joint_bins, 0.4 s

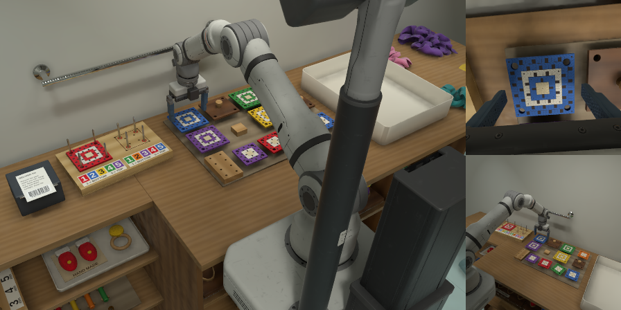R joints 4 60 64 0 52 -5, 761 -48 62, 5 0 -100, 1 -100 0, 110. Torso joints 490. Base. Camera -419 578 994, 63 -43 -64, -55 -83 2

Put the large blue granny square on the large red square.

128 134 127 128 123 128 255 128 128 128 128
